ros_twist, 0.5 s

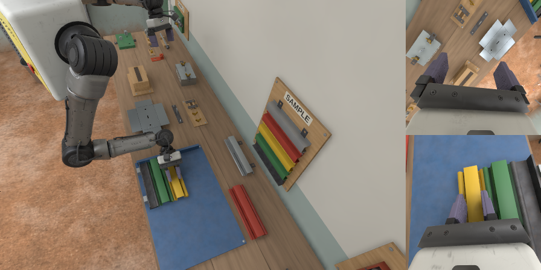R 132 -438 39, -30 -75 -59, -93 37 0, 31. L 454 31 341, -5 -39 -92, -98 -15 12, 94. Base. Camera -141 -842 920, 46 43 -77, 73 -68 5

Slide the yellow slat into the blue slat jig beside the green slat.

right_twist: {linear: {x: 0.000, y: 0.000, z: 0.000}, angular: {x: 0.00, y: 0.00, z: 0.00}}
right_gripper: {position: 0.048}
left_twist: {linear: {x: 0.000, y: 0.000, z: 0.000}, angular: {x: 0.00, y: 0.00, z: 0.00}}
left_gripper: {position: 0.094}
cmd_vel: {linear: {x: 0.000, y: 0.000}, angular: {z: 0.000}}
